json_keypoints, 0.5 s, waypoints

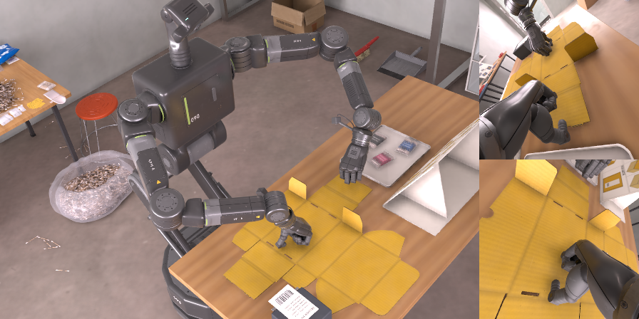R 500 -62 -8, -6 -26 -96, 25 93 -26, 11, tips 16 16 107, 20 42 63, 6 43 74, -10 40 66, -21 39 60. L 476 250 20, 0 -2 -100, -23 97 -2, 10, tips 16 -17 107, 21 -42 63, 6 -43 75, -10 -40 66, -22 -39 60. Base. Camera 1310 -858 1381, -59 46 -66, 69 71 -11
{"right": {"points": [506.7, -31.2, 108.1, 496.1, -76.6, -3.5, 503.9, -47.4, -11.8], "thumb": [16.2, 16.1, 106.7], "index": [20.4, 41.9, 63.3], "middle": [5.9, 43.0, 73.8], "ring": [-9.9, 40.3, 66.0], "little": [-21.3, 38.9, 59.8]}, "left": {"points": [475.0, 252.5, 140.5, 472.0, 265.1, 20.2, 479.0, 235.5, 20.8], "thumb": [16.3, -17.3, 106.6], "index": [20.9, -42.2, 63.3], "middle": [6.4, -43.2, 74.6], "ring": [-9.9, -40.3, 65.8], "little": [-21.6, -39.3, 59.7]}, "base": [0.0, 0.0, 0.000]}

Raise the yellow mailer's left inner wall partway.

{"right": {"points": [505.6, -32.5, 96.8, 493.7, -76.6, -15.2, 501.2, -48.8, -22.9], "thumb": [16.7, 17.2, 106.3], "index": [21.1, 41.9, 63.7], "middle": [6.0, 43.5, 74.1], "ring": [-9.8, 40.4, 66.3], "little": [-20.9, 39.0, 59.3]}, "left": {"points": [488.5, 254.5, 116.2, 485.6, 269.3, -3.8, 492.0, 239.9, -3.8], "thumb": [16.3, -17.2, 106.6], "index": [21.0, -41.5, 63.9], "middle": [6.5, -43.8, 74.8], "ring": [-10.5, -40.4, 65.9], "little": [-21.0, -39.5, 60.1]}}
